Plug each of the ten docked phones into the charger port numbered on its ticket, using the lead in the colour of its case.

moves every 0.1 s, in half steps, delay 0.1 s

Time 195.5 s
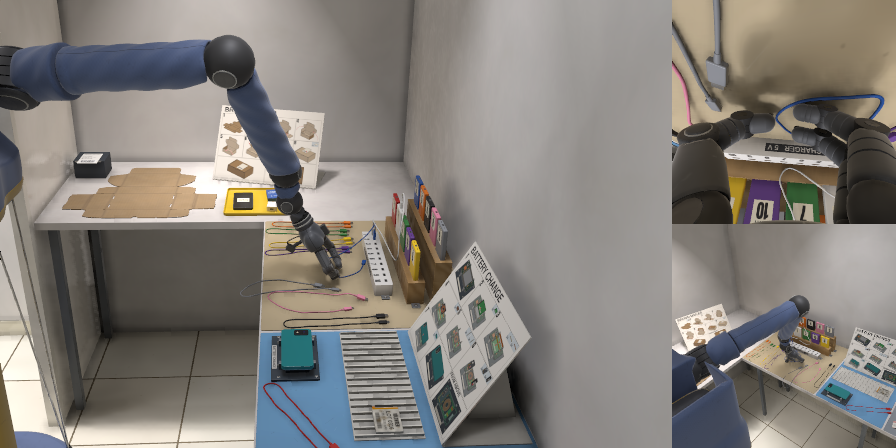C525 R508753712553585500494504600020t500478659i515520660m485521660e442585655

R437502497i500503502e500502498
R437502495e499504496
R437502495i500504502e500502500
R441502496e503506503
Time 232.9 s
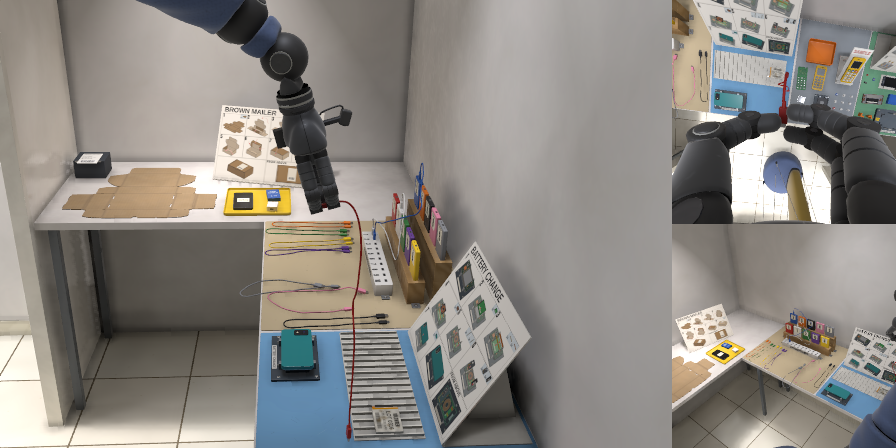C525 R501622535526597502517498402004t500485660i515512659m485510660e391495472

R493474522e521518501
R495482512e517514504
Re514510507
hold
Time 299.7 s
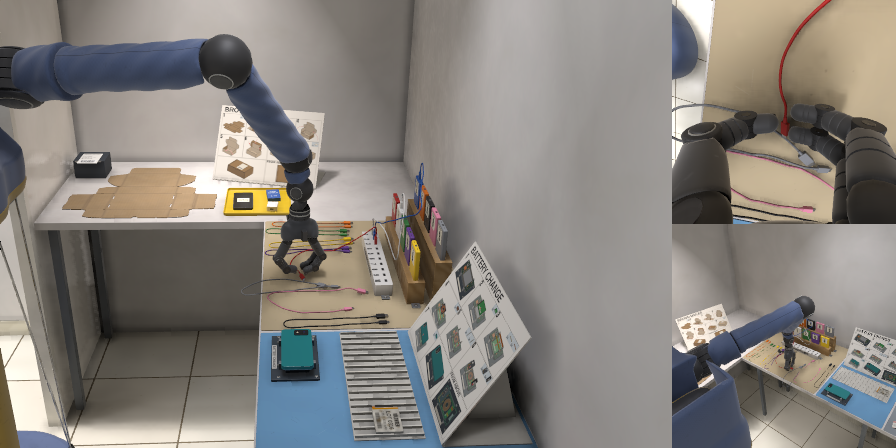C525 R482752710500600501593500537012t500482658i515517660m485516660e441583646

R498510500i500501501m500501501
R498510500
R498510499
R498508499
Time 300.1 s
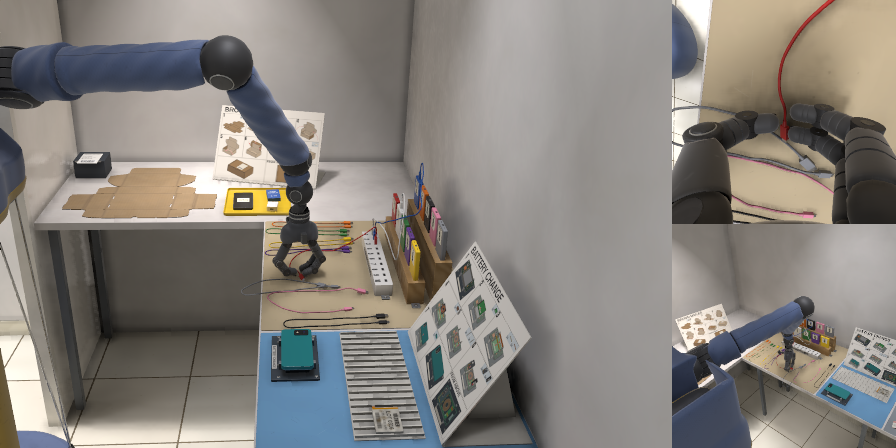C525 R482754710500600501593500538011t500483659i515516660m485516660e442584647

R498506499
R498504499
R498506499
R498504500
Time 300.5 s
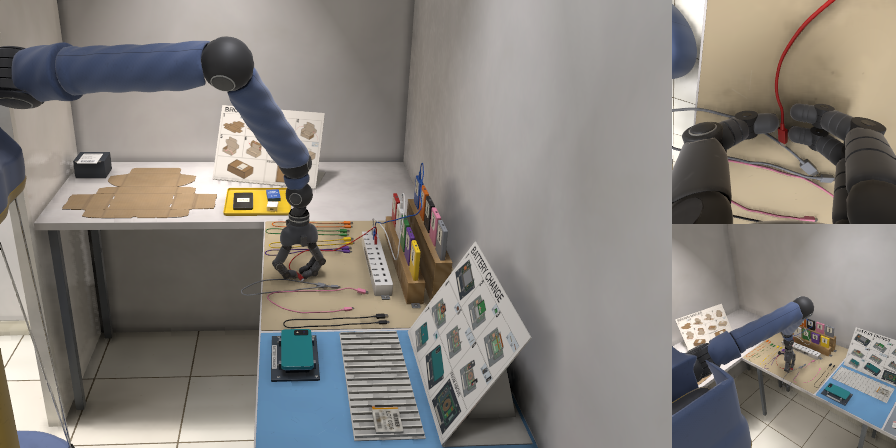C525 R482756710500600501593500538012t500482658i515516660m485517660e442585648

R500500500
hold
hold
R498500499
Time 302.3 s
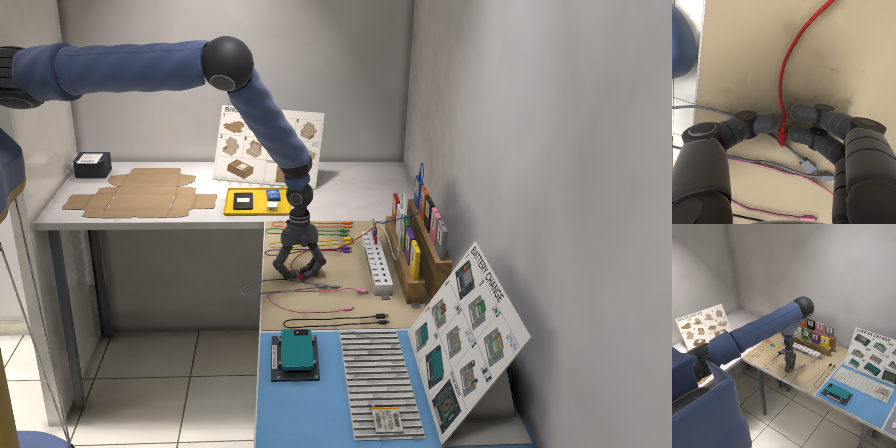C525 R482755709500600501593500538012t500482659i515517661m485516661e442585648

R498500499m500502501
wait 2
Rt500505500i500495500m500495500
hold
R498498499t500505500m500495500
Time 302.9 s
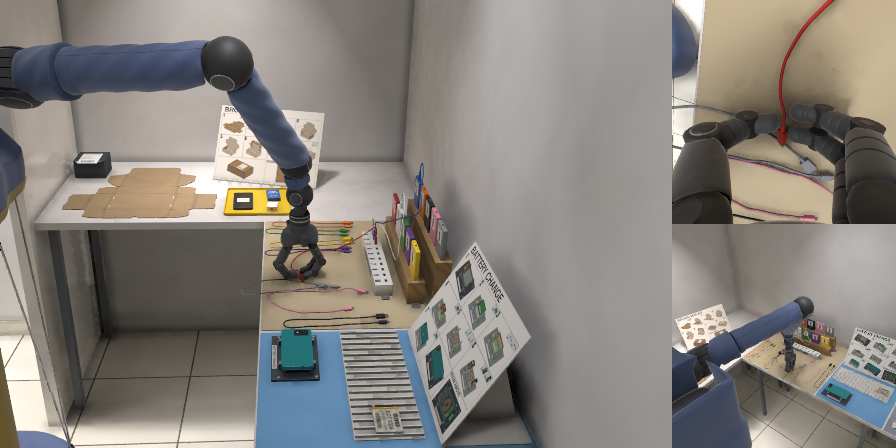C525 R482756709500600501593500538008t500484659i515515660m485514660e442585648

Rt500499500i500495500m500500501
Ri500495500m500501500
Ri500495500
Ri500495500
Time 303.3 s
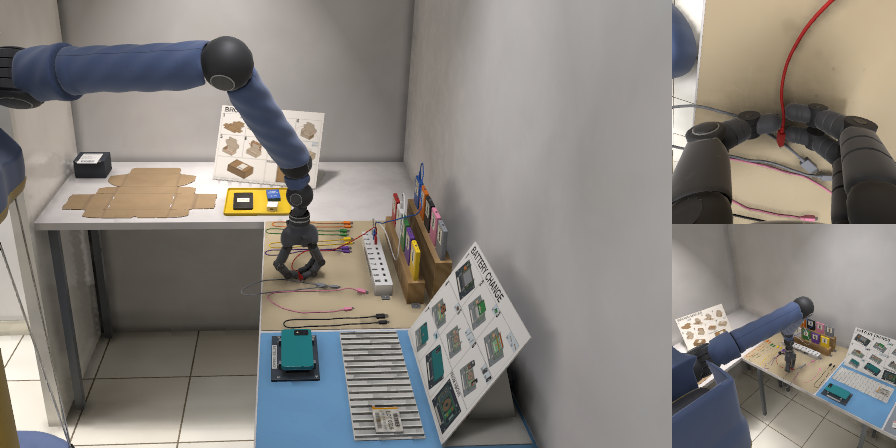C525 R482756709500600501593500538003t500485658i515509660m485512660e442585648

Ri500495500
R498500500t500501500i500500499
Rt500504499i500499499m500497499
R498498499t500506497i500498498m500496498
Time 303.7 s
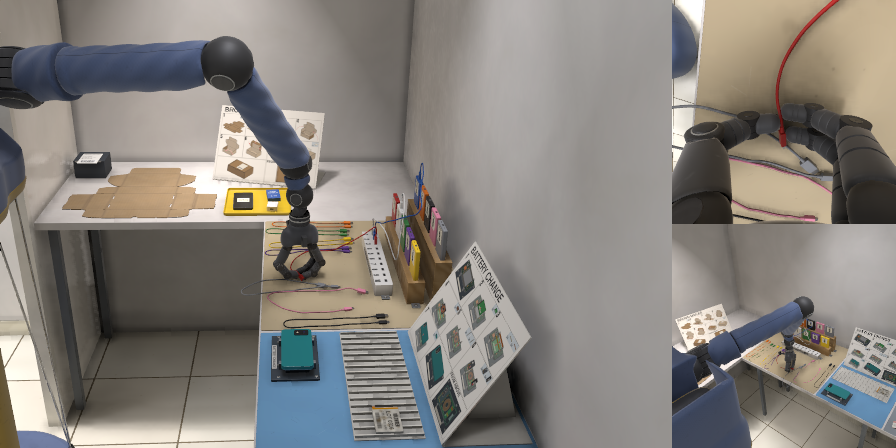C525 R482756709500600501593500538002t500485658i515506660m485513660e442585648

Rt500506497i500496498m500495498
hold
R498498500t500502500i500498500m500498500
Rt500501500i500499500m500499500
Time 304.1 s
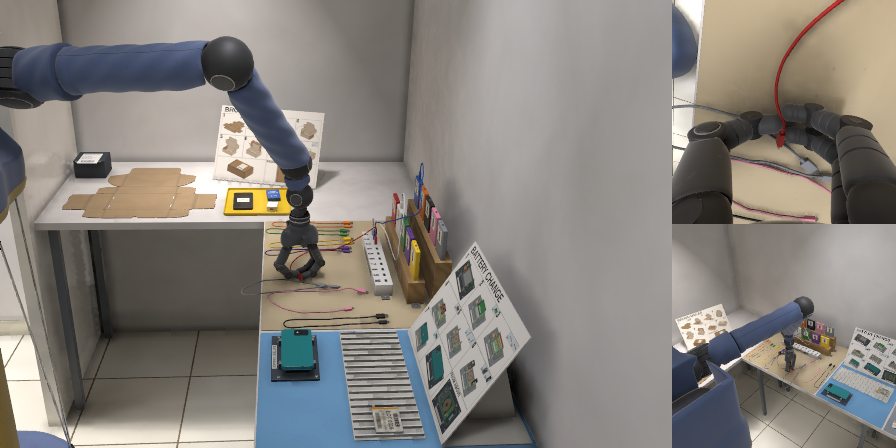C525 R482756709500600501593500538000t500488657i515505659m485510659e442585648

hold
Rt500503499i500498499m500498500
R498490500t500504498i500497498m500497499
R498476500
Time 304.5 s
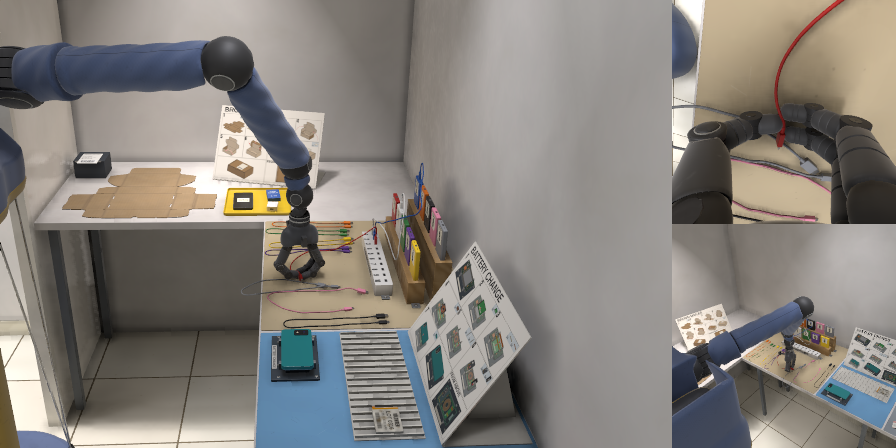C525 R482756709500600501593500538000t500488658i515505659m485510659e442585648

R498458499502498501500i500497499
R498444499510494506500t500502499i500498499m500498499
R500434502517490510500
R503430503524486515500t500503499
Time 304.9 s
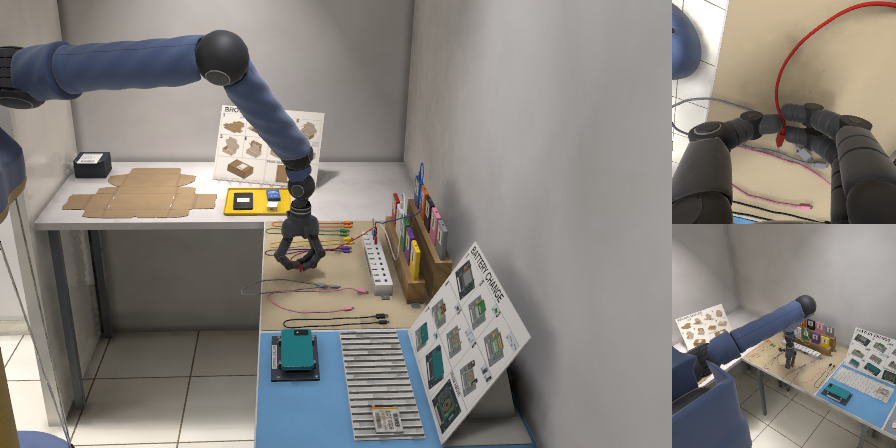C525 R482746709497600505591501541000t500488658i515505659m485510659e440581643

R504428509530484515500i500497499m500497499
R505430513533484517500t500504498i500496498m500496498
R504430516533484517500t500505497
R504430517532484515500t500506497i500495498m500495498
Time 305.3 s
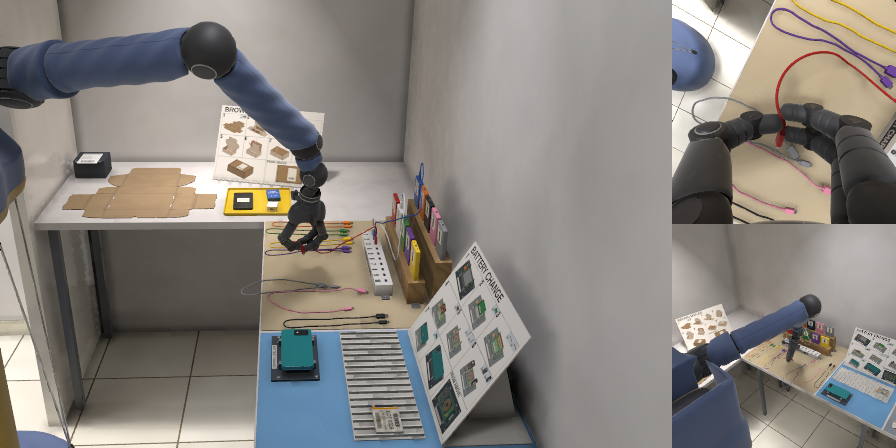C525 R483731712484595525586501551000t500488658i515504659m485510659e435575632

R504430517534484514500
R504432516536486514500i500495498
R504432516536486512500t500506497m500495498
R504432517536486512500
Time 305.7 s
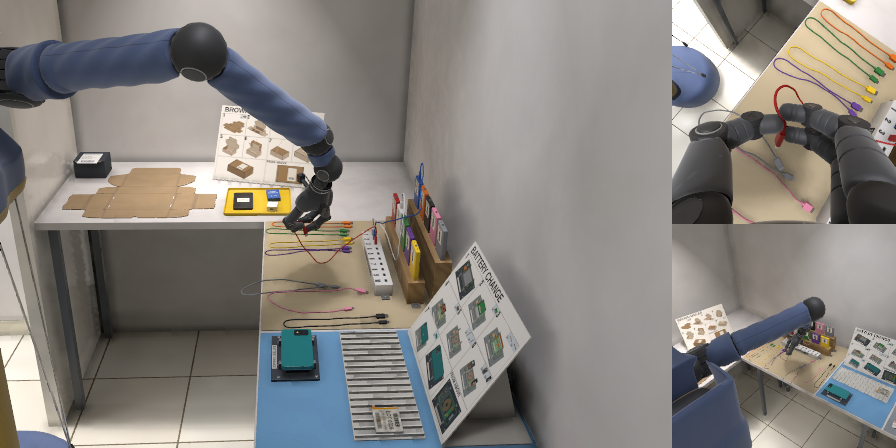C525 R484717716471585545580496560000t500489657i515503659m485509659e431574624

R504442516531488511500
R502468508
hold
Rt500504498i500497498m500496498
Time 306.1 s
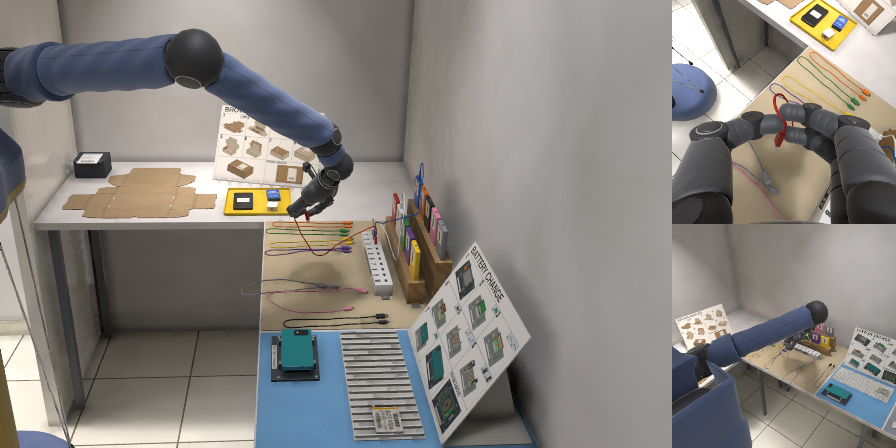C525 R485707718463574556576490564000t500489657i515503659m485509659e429577619

Rt500502499i500499499m500498499
R499496502502500500500
hold
hold
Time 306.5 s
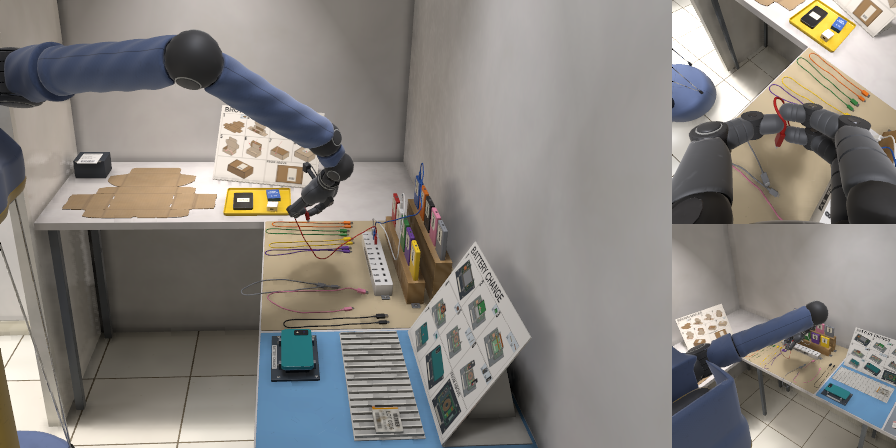C525 R485707719463574556576489564000t500489657i515504659m485510659e429577618

R496498501
hold
hold
hold
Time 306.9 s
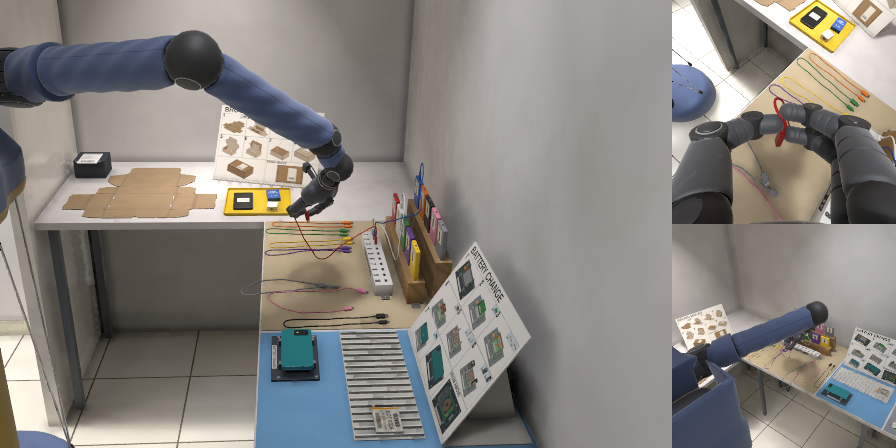C525 R485707719463574556576489564000t500489657i515504659m485510659e429577618

hold
hold
hold
Ri500500502
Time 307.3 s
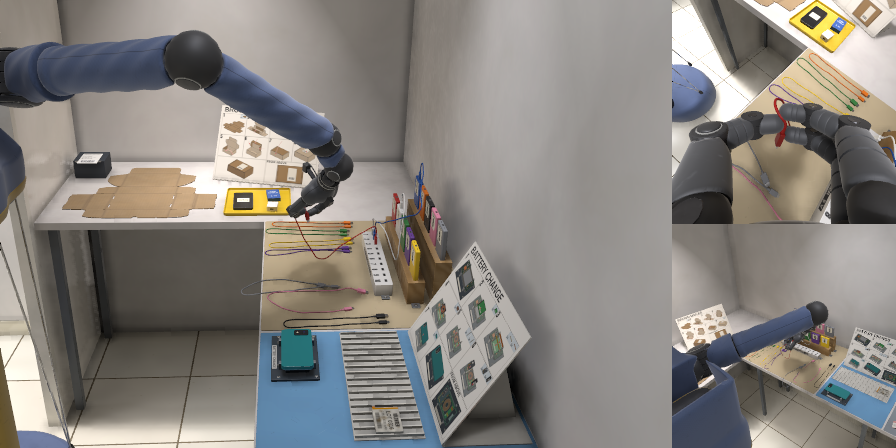C525 R485707719463574556576489564000t500489657i515504659m485510659e429577618

Ri500507504
Rt500502499i500507504
Ri500507504
Ri500508503
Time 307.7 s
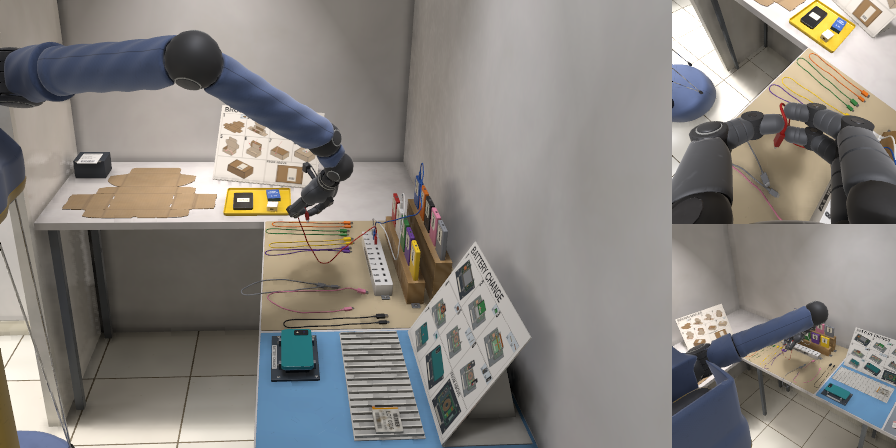C525 R485707719463574556576489564000t500489658i515510663m485510659e429577618

Ri500508503
Ri500508503
hold
hold
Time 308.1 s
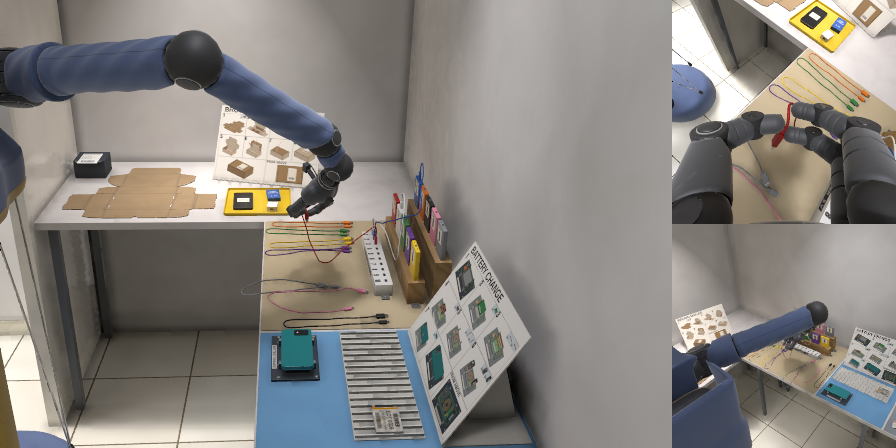C525 R485707719463574556576489564002t500489657i515519667m485510659e429577618

hold
hold
R497496503
R497496505
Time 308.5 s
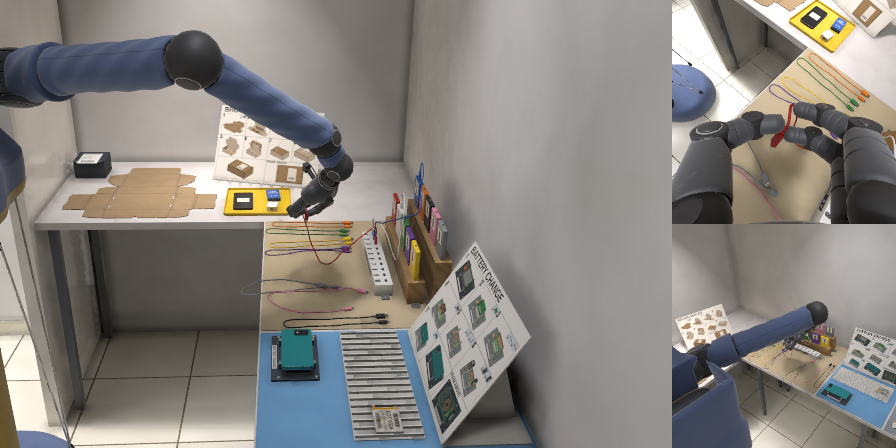C525 R485707719463574556576489564003t500489657i515520668m485510659e429577618

hold
hold
R498498500
hold
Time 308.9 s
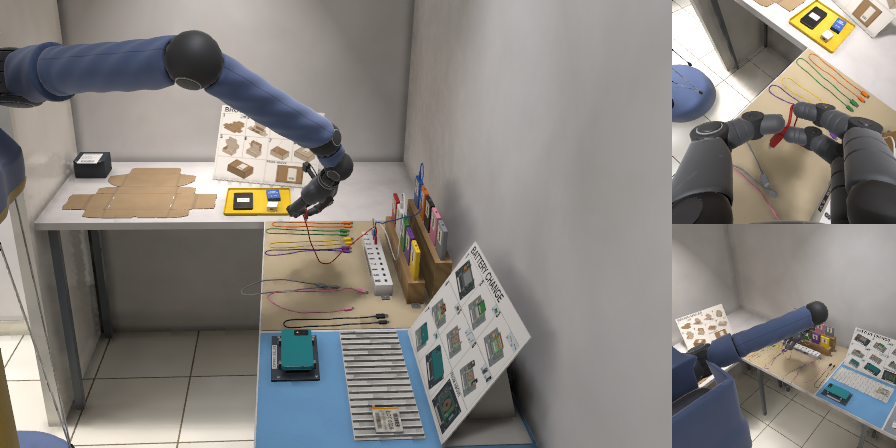C525 R485707719463574556576489564003t500490657i515520668m485509659e429577618

hold
hold
R495520503490492492500
R491542506482482486500
R488554511479476482500
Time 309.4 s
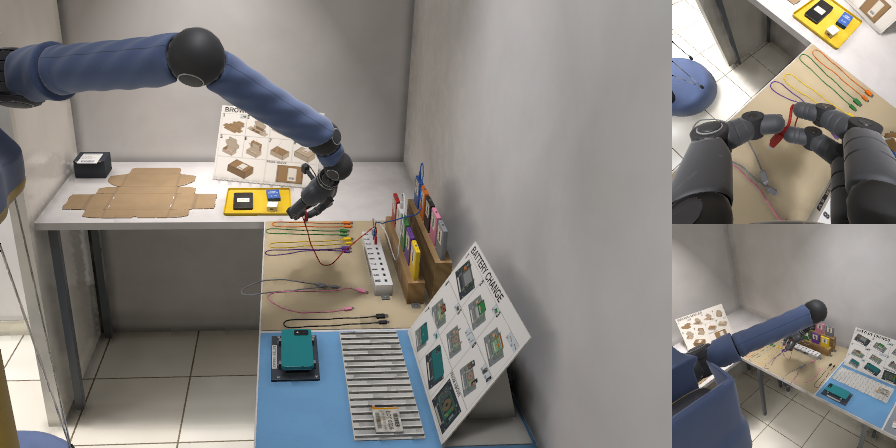C525 R484710719464578551573489568003t500490657i515520668m485509659e430576621

R488554511477476483500
R487552507477476483500
R489552507478476485500
R491552504476476485500
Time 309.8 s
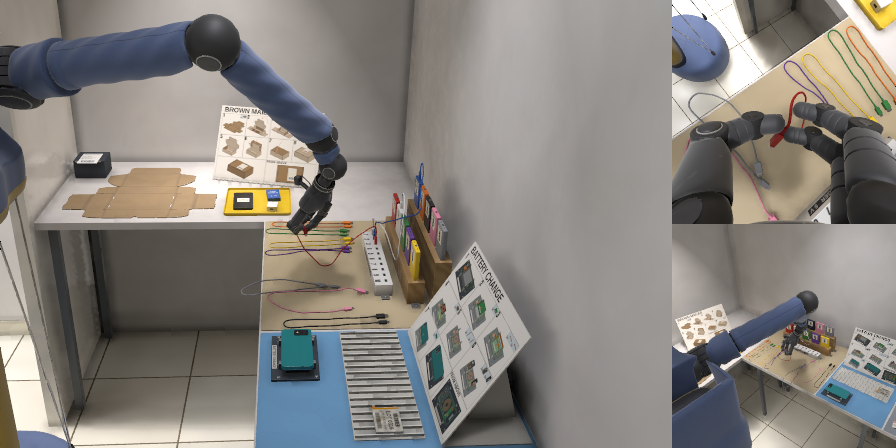C525 R483723720466588532558493581003t500490657i515520668m485509659e436572637

R493554506476474485500
R495554505476474487500
R499554506477474489500
R505552505477474489500
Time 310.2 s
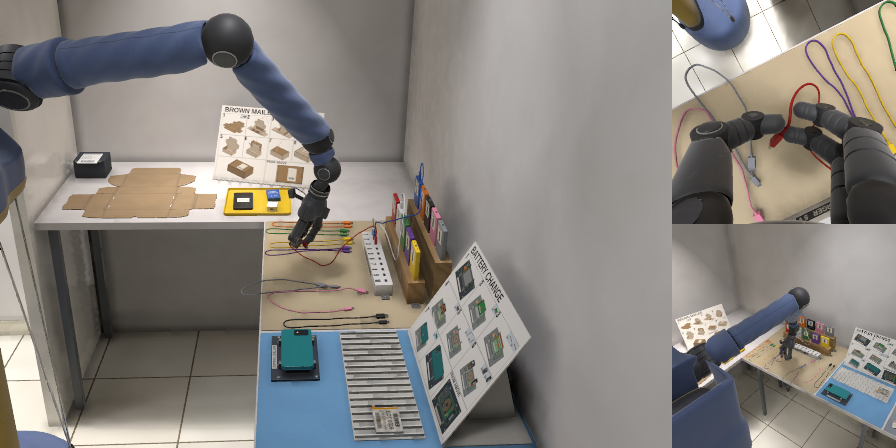C525 R482734720470594513543501590003t500490657i515520668m485509659e441573655

R507550502477476491500
R507544502484482494500
R506538501491490496500
R508528498495496497500
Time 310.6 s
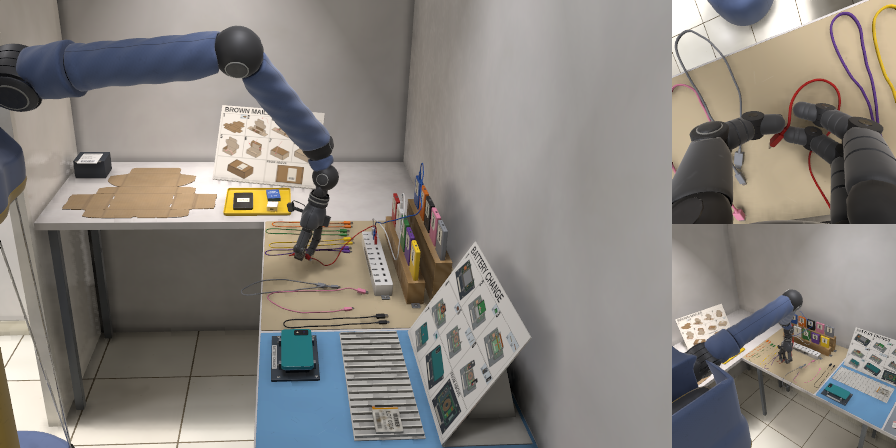C525 R484747721475597494527513596003t500490657i515520668m485509659e445582669

R503520497
R501508498
hold
hold
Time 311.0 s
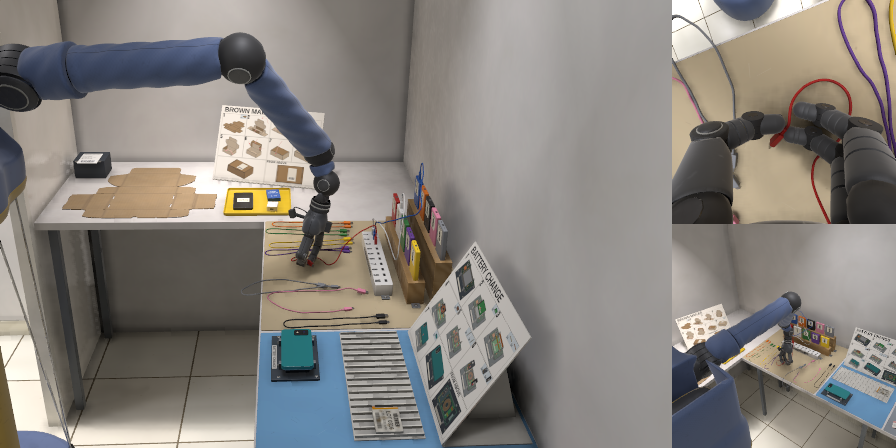C525 R485751721476597492526514596003t500490657i515520668m485509659e446587672

hold
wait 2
R499498496
hold
R499496496
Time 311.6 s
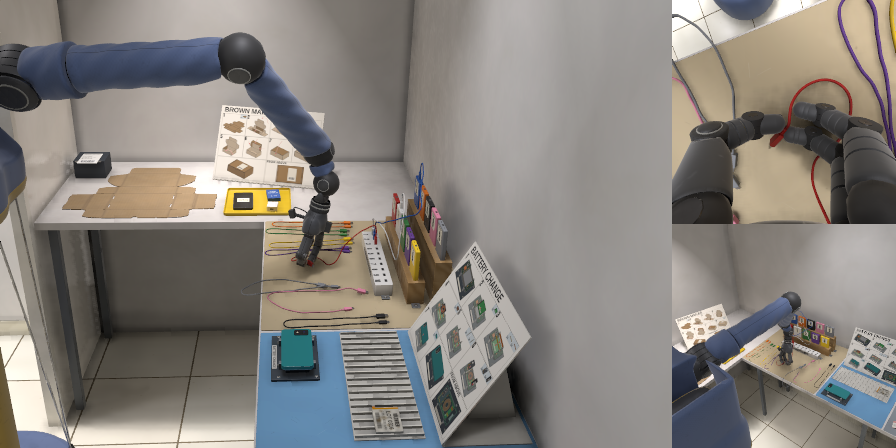C525 R485751721476597492526514596003t500490657i515520668m485509659e446587672

hold
hold
hold
R487496497499508502500
R478496495496516507500
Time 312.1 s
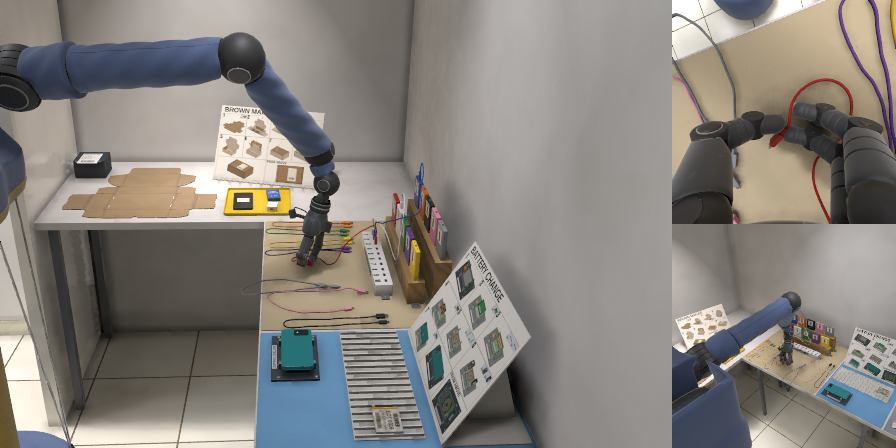C525 R485751721476597492527514595003t500490657i515520668m485509659e446587672

R476496494496518509500
R476496494496518509500
R476496494494520510500
R478498493494518510500
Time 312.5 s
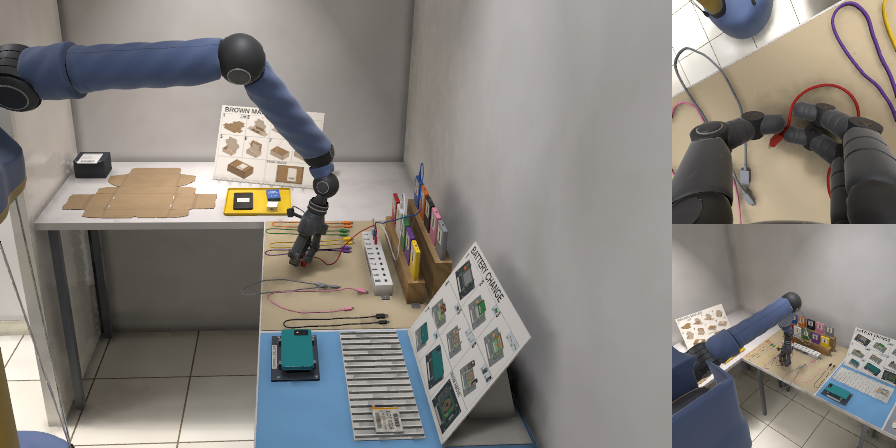C525 R480751720469595493538520590003t500490657i515520668m485509659e446587672

R485498496498510507500
hold
hold
hold
Rt500489502i500498492m500510501
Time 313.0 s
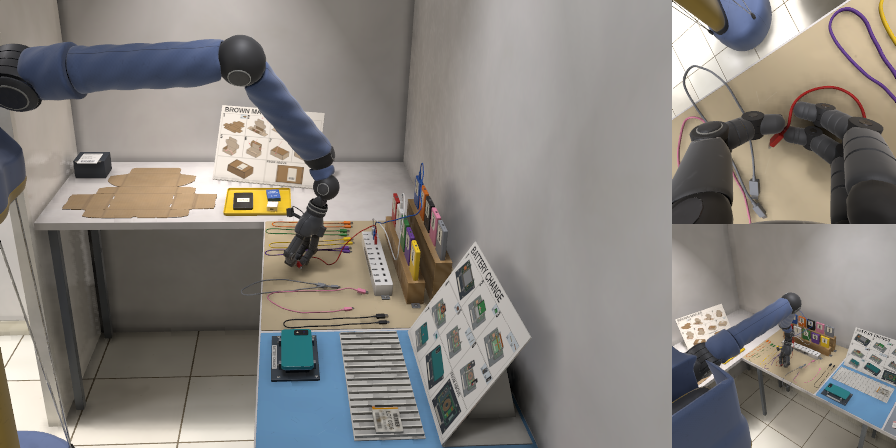C525 R478751719465593493544523587003t500490657i515520668m485509659e446588672

Rt500481502i500504493m500517501
Ri500504495m500516501
Rt500494500i500504498m500507500
Rm500501500
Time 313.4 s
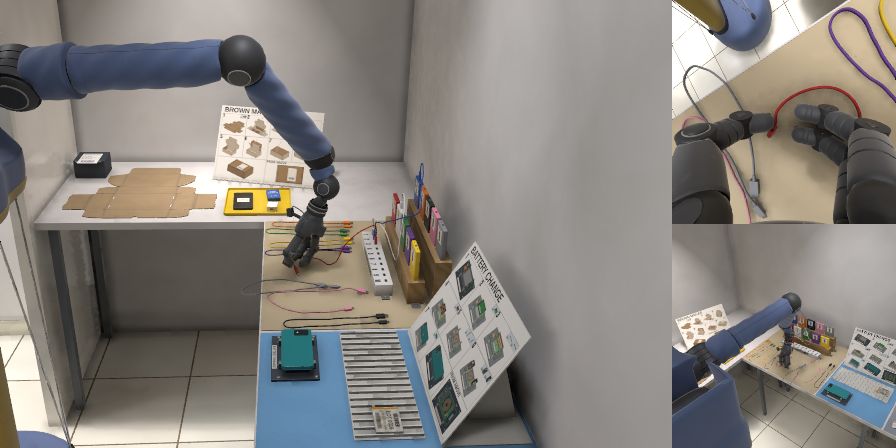C525 R478751719465593493543523587026t500474659i515522661m485523660e446588672

Rt500502500
Rm500499500
Rt500501500
hold
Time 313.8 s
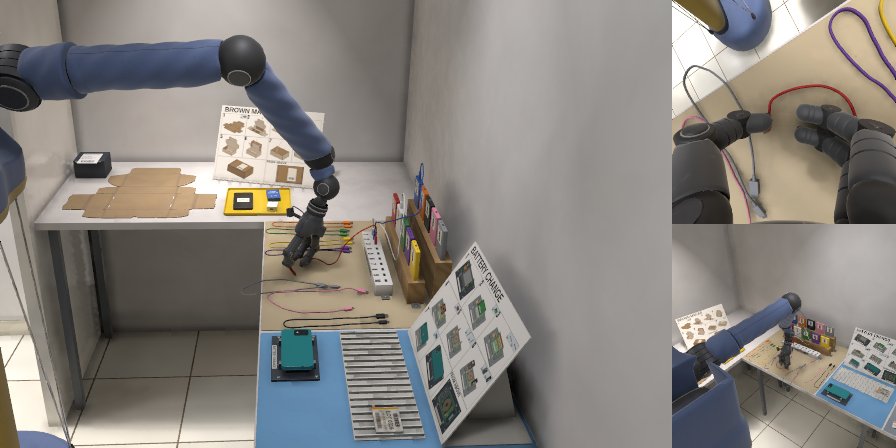C525 R478751719465593493543523587027t500474659i515523660m485524660e446588672

hold
hold
hold
hold
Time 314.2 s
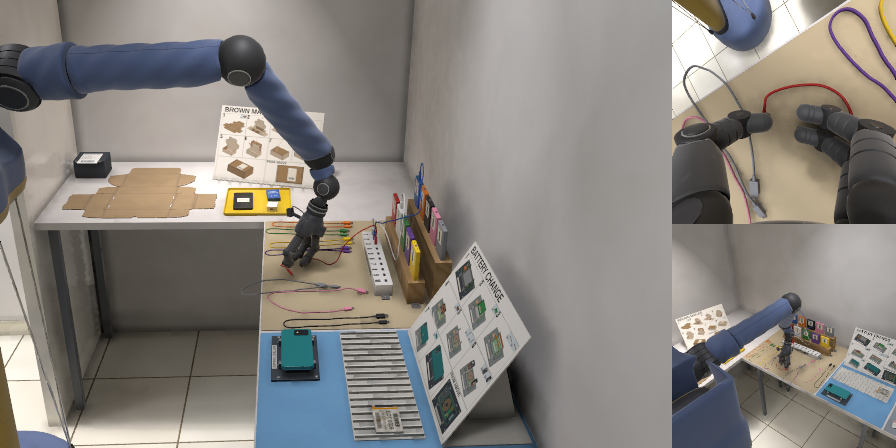C525 R478751719465593493543523587027t500475659i515523660m485524660e446588672

hold
hold
hold
hold
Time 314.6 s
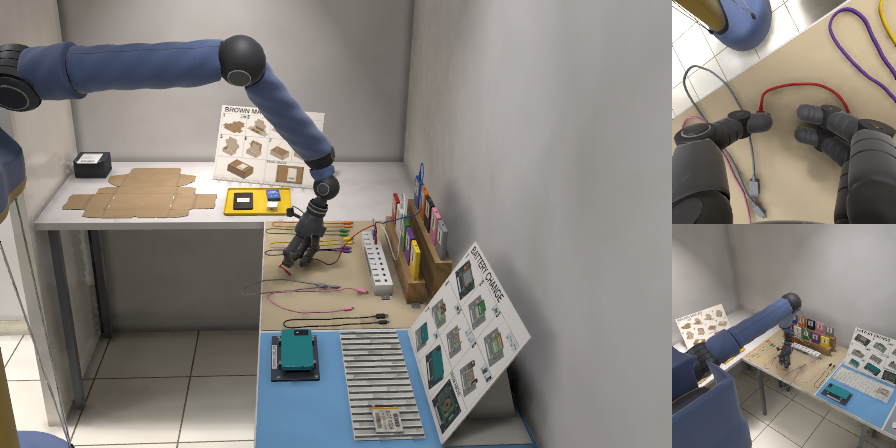C525 R478751719465593493543523587027t500475659i515523660m485524660e446588672

hold
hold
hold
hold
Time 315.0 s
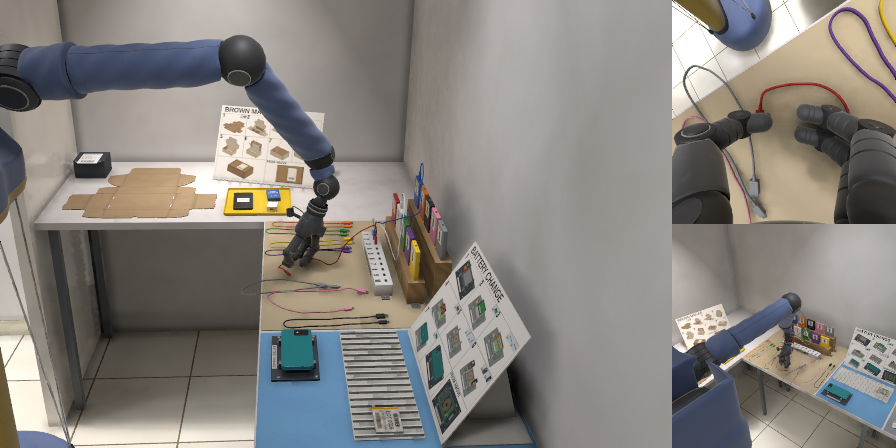C525 R478751719465593493543523587027t500475659i515523660m485524660e446588672

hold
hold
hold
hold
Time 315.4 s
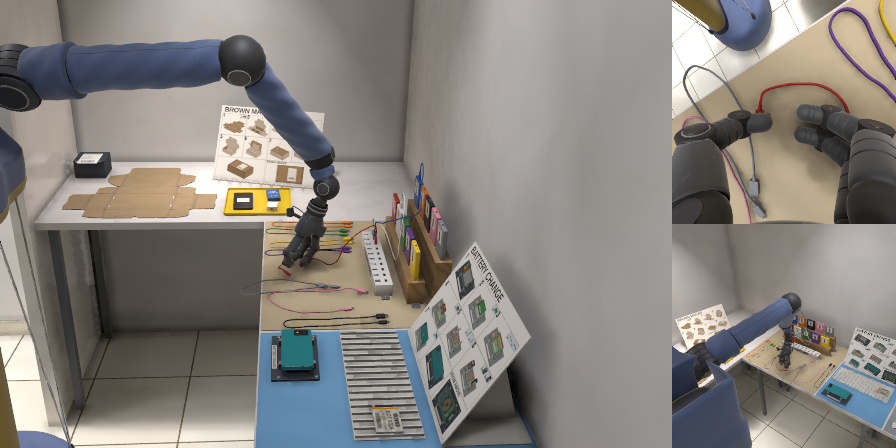C525 R478751719465593493543523587027t500475659i515523660m485524660e446588672

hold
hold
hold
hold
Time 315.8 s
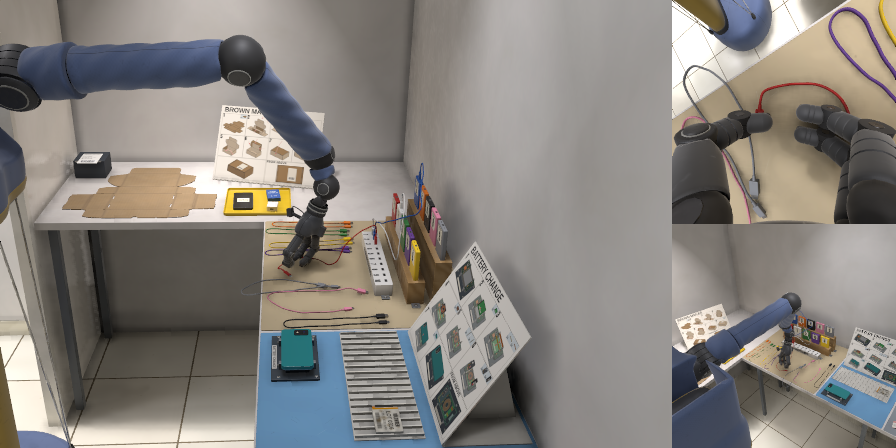C525 R478751719465593493543523587027t500475659i515523660m485524660e446588672

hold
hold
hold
R497476497t500502499i500499500m500499500
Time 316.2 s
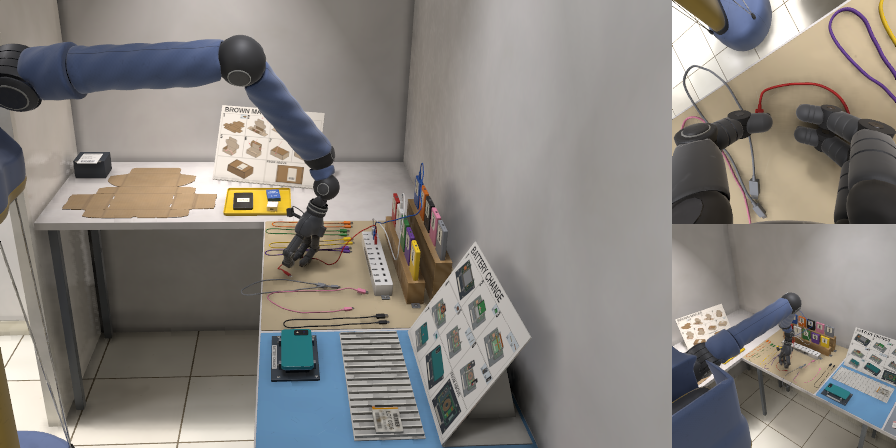C525 R478751719465593493543523587027t500475659i515523660m485524660e446588672

R495460495501502496500t500501499
R479468489503502477500t500503498i500498499m500497499e488460451
R463486482507504459500t500501500i500499500m500499500e480440435
R454496478508506455500t500503499i500498499m500498499e478434454
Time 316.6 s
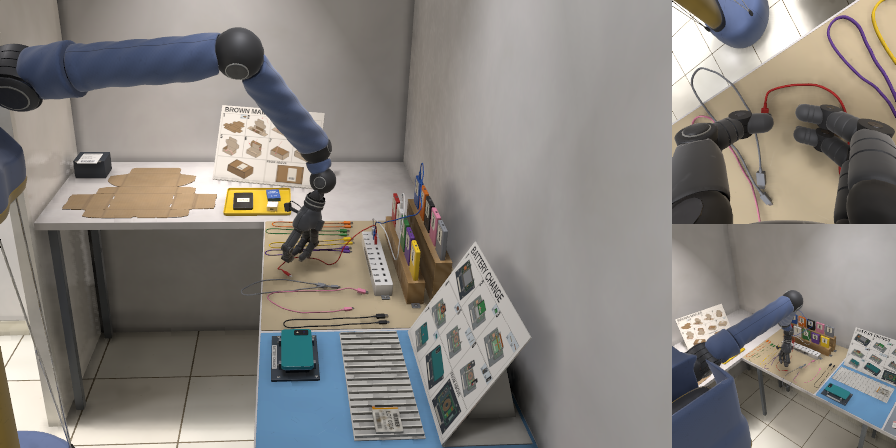C525 R476746718472596494546519587024t500476658i515522660m485523660e445581666

R454504478507504461500t500501501i500499501m500499501e485448479
R461508485506502474500t500501500i500499500m500499500
R482506492503502487500t500500501i500499501m500499501
Rt500501500i500499500m500498500
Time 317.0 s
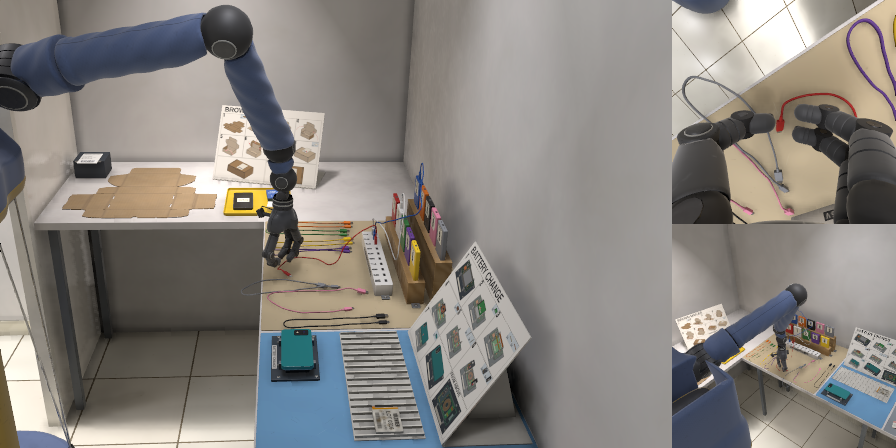C525 R468747714499600499551501586021t500478658i515521660m485521660e441569658

R498498499t500500501m500499500
hold
hold
hold
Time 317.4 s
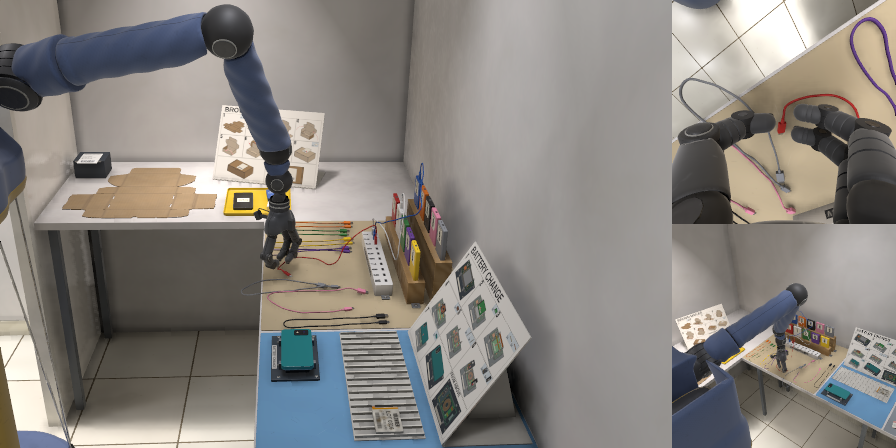C525 R468748714500600500551500586020t500478659i515520660m485520660e441569658

R496494499
hold
hold
hold
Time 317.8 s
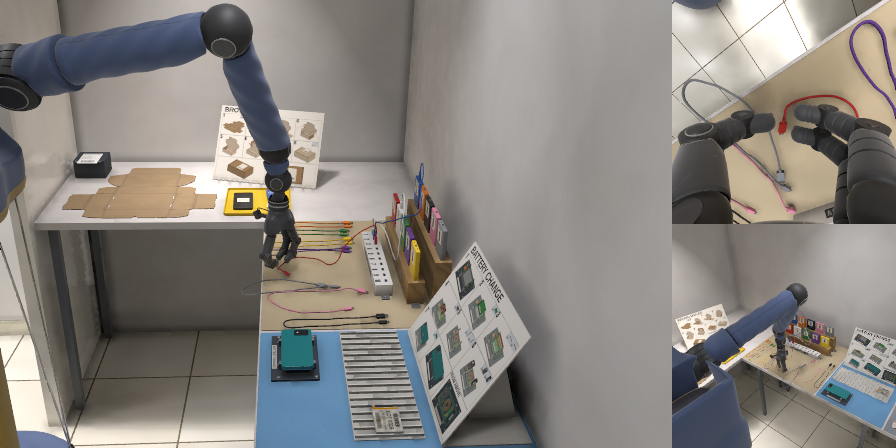C525 R467747714500600500551500586020t500478659i515520660m485520660e441569657

R503508497502504500500t500501499m500499500
R513528493502510500500t500503498i500498499m500498499
R515538492500510502500t500501500i500499500m500499500
R507532496500506500500t500503499i500497499m500498499
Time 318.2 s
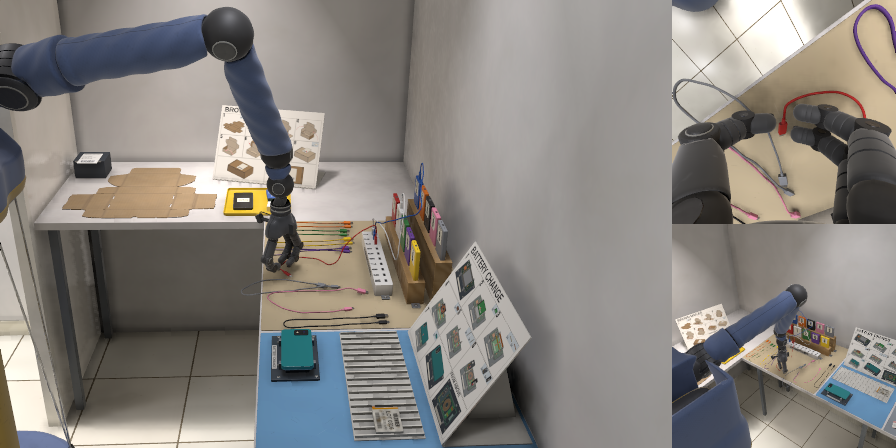C525 R469751713500600500555500583017t500480658i515520659m485519660e441571658

R501520498t500505498i500496498m500496498
R498512499t500500501i500500501m500499500
R496506499t500501500i500499500m500498500
R498502499t500498502i500501502m500502502
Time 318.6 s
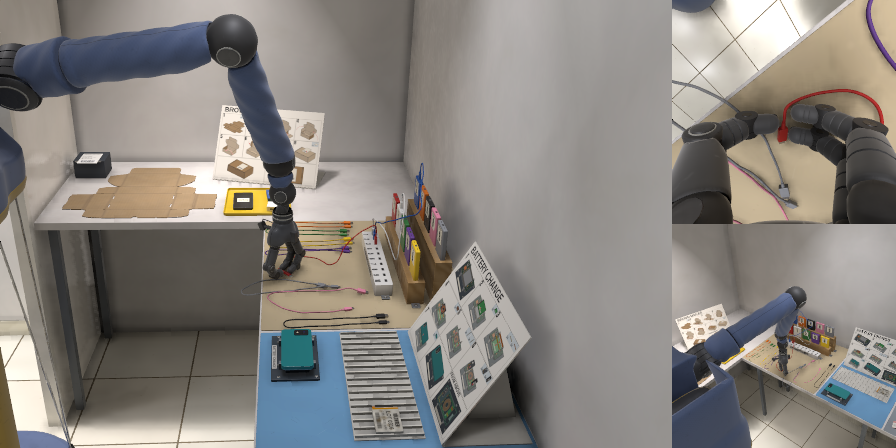C525 R470756713500600500557500582012t500483657i515517659m485517658e443575661

Rt500497502
Ri500502502
Rt500496502
Rm500503502
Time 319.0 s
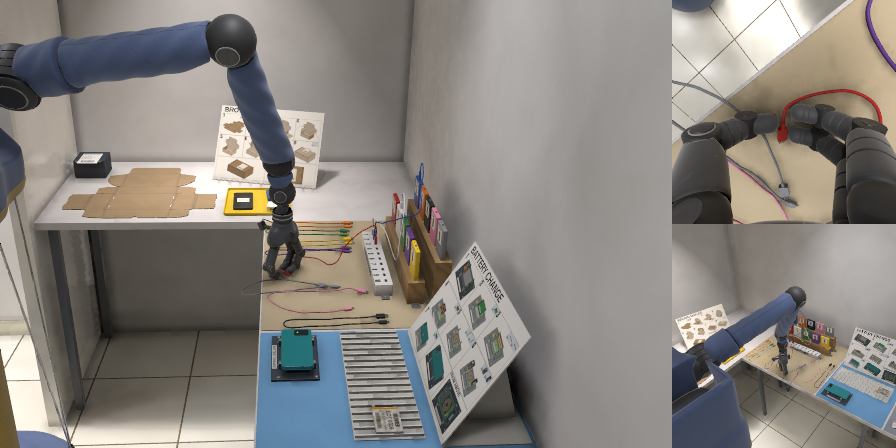C525 R470756713500600501557499582012t500482657i515517659m485517659e443575661

Rt500496502
Rt500495503i500504503m500504503
R498500499496500509500m500505503
R498494500493500520500i500505502
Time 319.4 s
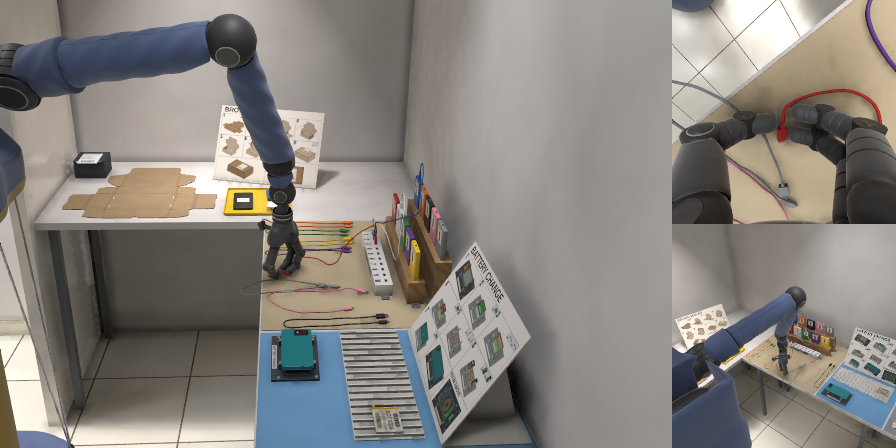C525 R470756713500600500557500582015t500480658i515517660m485517660e443575661

R499494502492500525500i500504502
R499494502490498527500t500501500i500502501m500504502
R496494501488498528500t500502499i500499499
R496494501488500528500i500498498
